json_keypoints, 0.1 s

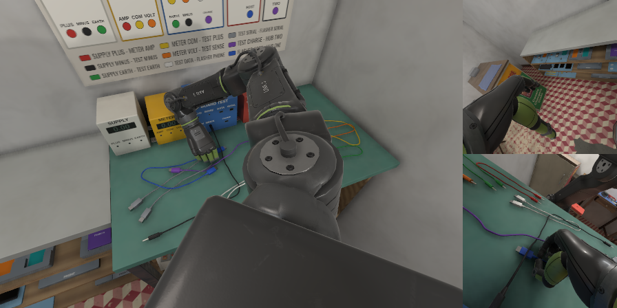R 302 -493 -5, -13 -17 -98, -78 62 0, 0, tips 18 33 105, 20 49 107, 7 43 74, -10 40 66, -22 39 59. L 332 327 258, 0 0 -100, -100 0 0, 96, tips 15 12 123, 21 -106 124, 4 -106 125, -13 -107 122, -28 -104 102. Base. Head -67 50. Camera 51 -70 576, 26 -60 -76, -92 -39 0
{"right": {"points": [317.7, -472.9, 111.9, 310.1, -499.1, -5.4, 294.4, -486.7, -5.4], "thumb": [18.2, 33.2, 105.4], "index": [19.8, 49.3, 107.1], "middle": [6.6, 43.3, 74.4], "ring": [-10.0, 40.0, 66.4], "little": [-21.7, 39.0, 59.3]}, "left": {"points": [331.8, 327.5, 378.4, 273.5, 327.0, 258.6, 389.5, 327.0, 258.3], "thumb": [15.0, 12.0, 123.1], "index": [21.1, -105.7, 124.2], "middle": [4.0, -106.2, 125.3], "ring": [-12.5, -106.9, 121.5], "little": [-28.1, -104.4, 102.2]}, "base": [0.0, 0.0, 0.000], "head": [-1.166, 0.864]}

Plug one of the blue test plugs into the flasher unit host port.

{"right": {"points": [318.0, -474.3, 109.3, 310.2, -500.4, -8.0, 294.5, -488.0, -8.0], "thumb": [18.7, 44.3, 101.4], "index": [21.3, 40.8, 101.1], "middle": [6.6, 43.3, 71.4], "ring": [-10.0, 40.0, 63.9], "little": [-20.7, 39.0, 56.3]}, "left": {"points": [332.1, 326.9, 378.5, 273.8, 326.6, 258.6, 389.8, 326.5, 258.4]}, "base": [0.1, -0.1, 0.000]}
